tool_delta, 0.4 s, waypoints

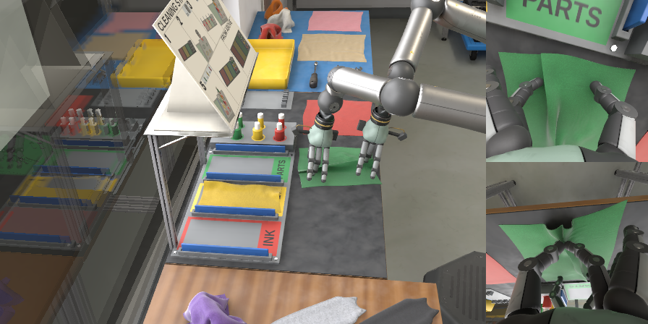R 326 1060 1472, -24 97 3, -16 0 -99, 0, tips 0 -13 146, 23 89 139, 0 3 148, -23 90 139. L 157 1079 1487, -23 97 -1, -1 1 100, 76, tips 0 47 145, 23 -102 129, 0 -47 147, -23 -102 129. Base. Camera 1097, -4 58 81, 100 7 0

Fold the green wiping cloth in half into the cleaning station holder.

R499500500500498500500t500507497i500499500m500491496r500504497 L499500503500500500481t500493500i500500500m500501500r500500500 B500500500
